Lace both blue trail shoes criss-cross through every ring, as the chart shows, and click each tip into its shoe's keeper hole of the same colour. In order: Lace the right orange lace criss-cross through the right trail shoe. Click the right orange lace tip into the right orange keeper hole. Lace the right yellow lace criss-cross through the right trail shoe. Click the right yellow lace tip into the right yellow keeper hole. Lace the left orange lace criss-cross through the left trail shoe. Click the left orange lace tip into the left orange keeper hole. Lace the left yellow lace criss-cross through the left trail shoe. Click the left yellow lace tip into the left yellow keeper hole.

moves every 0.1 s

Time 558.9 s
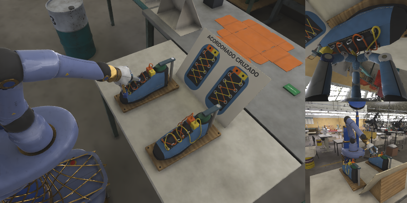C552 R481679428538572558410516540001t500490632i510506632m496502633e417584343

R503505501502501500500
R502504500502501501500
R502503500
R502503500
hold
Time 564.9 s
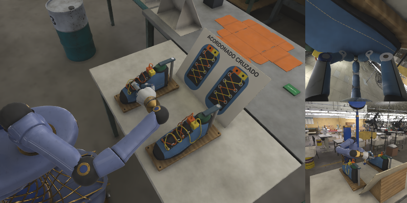C552 R489684419463532587409508459012t500486632i511507632m487507632e450671312

hold
Ri501501501
hold
Rt500505500i497498501m504498500
hold
Rt500505500i497498501m504498500
Rt500499500i501500501m504498500
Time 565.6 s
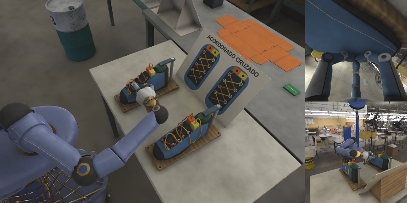C552 R488684419463532587409508459004t500490633i508505632m491505633e450671311

Rt500499500m504498500
Rm504498500
Rt500502499i498499499m501499499
Rt500504498i495497497m503498497
hold
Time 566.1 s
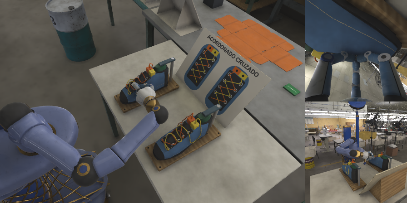C552 R488684419463532587409508459002t500490633i508505632m494503632e450671311

Rt500504498i495497497m504498497
hold
hold
R504500496
R508500490
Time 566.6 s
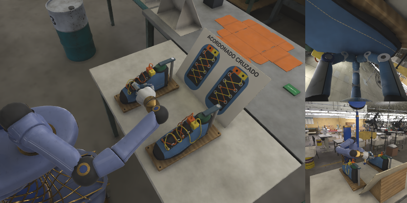C552 R489684419463532587409508459001t500490633i508505632m494503631e450671311

R509494485
R508486481
R508477476499500501500t500503498i497497497m502499498
R509469474498501501500t500502498i498497498m501499499e497486493
R507462476494505503500t500503498i497497497m502499498e497482492
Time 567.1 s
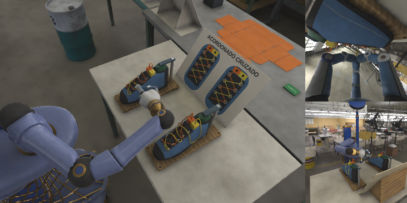C552 R494676408464532587409507459001t500491632i508505632m494503631e449666309

R505456480489509506500i496497497m503499498e495468489
R501447484483514510500t500504497m504498497e490444488
R500439487479519512500i495496496e484428490
R498435488478523512500t500505497i494495496m505497497e478418496
R499434489479526512500i494495495m505497496e471417503
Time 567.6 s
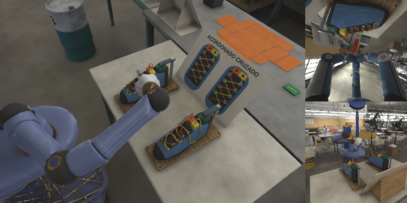C552 R495648399481554582402482488001t500491632i508505632m495503631e442637304

R499435489482528511500
R499434489484530510500
R498434489486531509500
R498436489489532507500
R499435489491533505500
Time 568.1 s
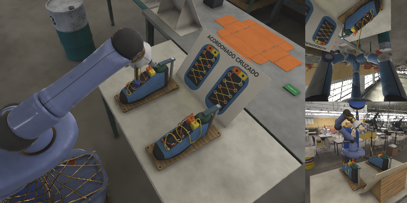C552 R495615393510574566416470546000t500491633i508505632m495503631e424601314

R498436489493533504500
R498440491495532503500
R499448492498529501500
R500460493499522500500
R500473495500515500500
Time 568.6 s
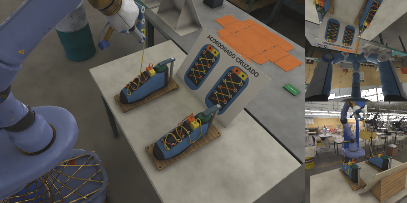C552 R495586388537580548453472583000t500491633i508505632m495503631e411584331

R501486497500508500500
Ri495496496m504498497
Rt500504497i496497497m503499498
hold
hold
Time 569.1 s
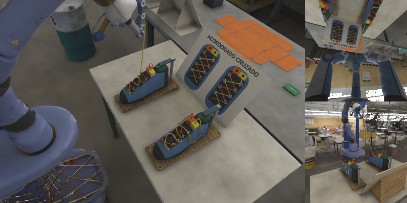C552 R495583387540580545459471587000t500491632i508505632m495503631e411583334

hold
hold
hold
hold
R505513505499502501500
R510527510498503503500
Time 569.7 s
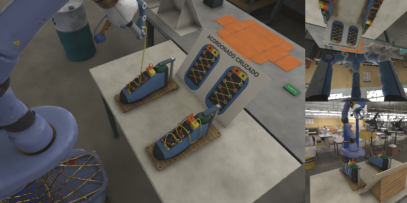C552 R496586388540580544460472587000t500491632i508505632m495503631e411583334

R516543516497504505500
R520554519496505506500i495496496m504498497e514506501
R522561521495506506500t500505496i494495495m505497496e519508504
R522563522495507506500
R522563523495507506500
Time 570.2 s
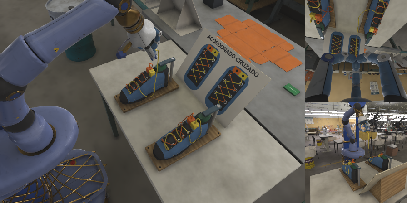C552 R507616399534588534472475593000t500491632i508505632m495503631e419586335

R523563523495507506500
R523564523495508506500
R523564523495508506500
R522564523494507505500e536524522
R521564522494507505500e534527523
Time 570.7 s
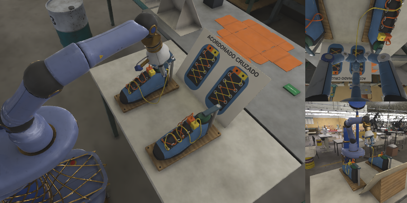C552 R518650410527594521487482597000t500491632i508505632m495503631e436596345

R514566516495507504500e527524518
R505566507496506503500e518518509
R492562495497504502500e507508496
R482556486e498499486
R474550479e491494480
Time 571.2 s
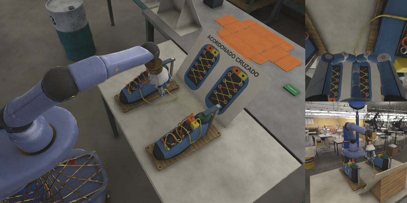C552 R516682410524596514495487599000t500491632i508505632m495503631e443603348

R470548476e489493480
R468547475e490493483
R469545475e492495486
R472537478e493496490
R475527482e494496493
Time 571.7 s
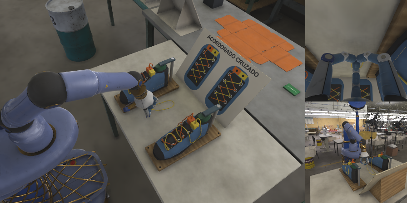C552 R501704398524596514495486599000t500491632i508505632m495503631e438600340

R477518485
R479513487t500503498i496497497m503499498
R480509488
R482507489
R489504494
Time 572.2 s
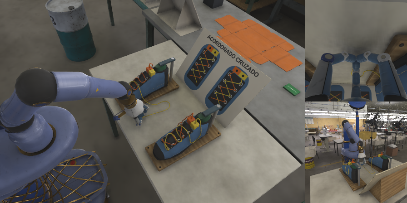C552 R490710391524596514495486599000t500491632i508505632m495503631e434596338

hold
hold
hold
Ri497498498m502499499
Rt500501499i499499499m501500499
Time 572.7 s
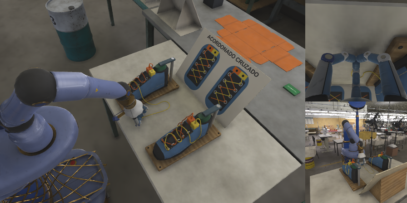C552 R490710391524596514495487599000t500491632i508505632m495503631e433595338

Rt500499500i501500500m499500500
Rt500497500i502501500m497502500
Rt500494500i505503500m493504501
hold
hold
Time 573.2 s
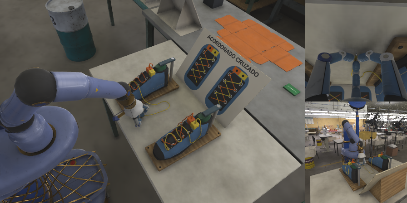C552 R490710391524596514495487599012t500485632i513507632m488507632e433595338

hold
R500499500
R500494500499500501500
R501489500498498501500
R503490503496492504500
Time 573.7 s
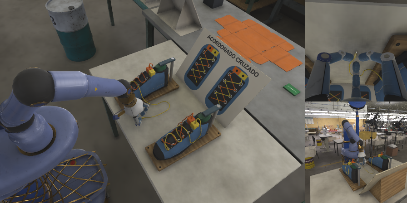C552 R490707391523597513493489599014t500484632i513508632m487507632e433595338

R505495505493485507500
R507499507490479510500
R508501508489476511500
R507502508491479510500
R506501506494484508500
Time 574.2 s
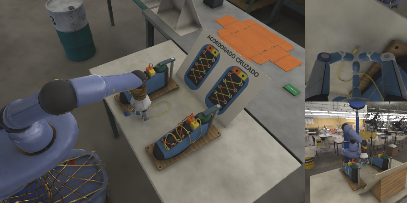C552 R493707394503600502459500591014t500484632i513508632m487507632e443605338

R503500503497491505500
hold
hold
hold
R502505498500507500500e502503500
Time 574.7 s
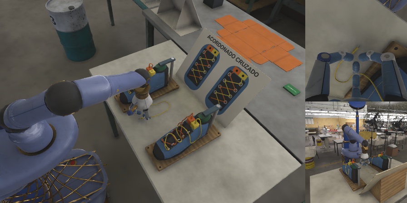C552 R494707395500600500455500589014t500484632i513508632m487507632e446608339

R503509497500514499500e503504501
R503512497500515499500
R502512498500511500500
R501508499500506500500
R500503500
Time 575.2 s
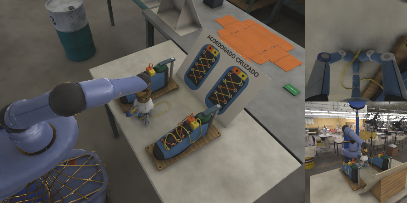C552 R495712394500600500473500596014t500484632i513508632m487507632e447610340

hold
hold
hold
R500501500
R500503500
R500504500
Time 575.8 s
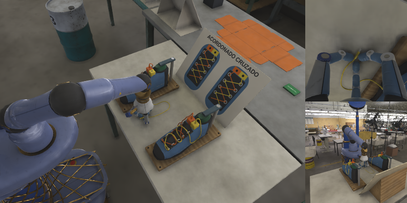C552 R495713394500600500473500596014t500484632i513508632m487507632e448610340

R500503500
R500500500m499501501
Rt500500501i500500501
hold
hold
R500500500
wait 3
R499501500t500503500i497499500m503498500
Rt500505500i496498500m504497500
Rt500505500i496498500
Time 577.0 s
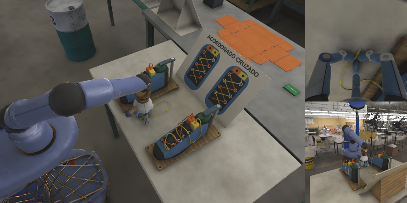C552 R494713394500600500473500596009t500487633i511507632m489506632e448610340

Rt500505500i496497500m504498500
Rt500499500i500499500m504498500
Rt500499500i501500500m505498500
Rm505497500
Rm505497500
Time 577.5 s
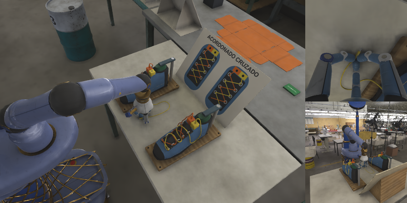C552 R495713394500600500473500596003t500489633i510506633m494504633e448610340

R500501499m504497500
Rm505497500
Rt500502499i497499499m502499498
Rt500505497i494497496m504497495
Rt500507496i491495494m507496493
